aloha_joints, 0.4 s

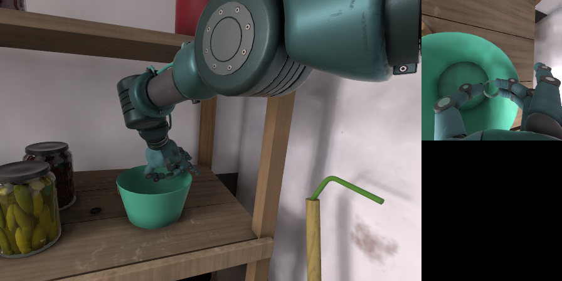R joints -70 92 26 36 39 79, 456 740 117, 52 11 -85, 70 -63 35, 21, tips 0 -23 129, 35 83 143, 12 12 130, -12 20 132, -35 83 143. Camera -93 353 406, 88 41 -25, 43 -90 7
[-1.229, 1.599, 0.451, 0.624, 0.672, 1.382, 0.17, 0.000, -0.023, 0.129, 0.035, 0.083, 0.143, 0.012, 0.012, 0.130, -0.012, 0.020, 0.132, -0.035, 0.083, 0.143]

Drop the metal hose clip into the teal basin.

[-1.237, 1.602, 0.459, 0.623, 0.664, 1.395, 0.05, 0.000, -0.020, 0.127, 0.035, 0.082, 0.143, 0.012, 0.012, 0.130, -0.012, 0.014, 0.129, -0.035, 0.082, 0.143]
